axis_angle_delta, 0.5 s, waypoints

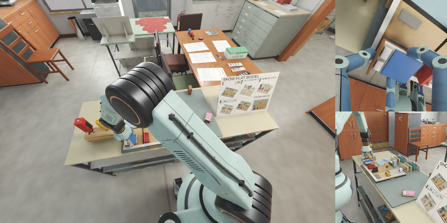R 334 396 78, -1 -2 -100, 0 -100 2, 62, tips 0 -37 146, 35 19 146, -35 19 146. Base. Camera 39 199 774, 55 -9 -83, -17 -99 0

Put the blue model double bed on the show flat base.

position: 0.1 0.0 -0.9; rotation: 0.89 -0.18 0.41 0.4; gripper: 4.7; thumb: 0.0 0.6 -0.1; index: -1.1 -0.5 -0.2; middle: 1.1 -0.4 -0.3
base: 0.0 0.0 0.0
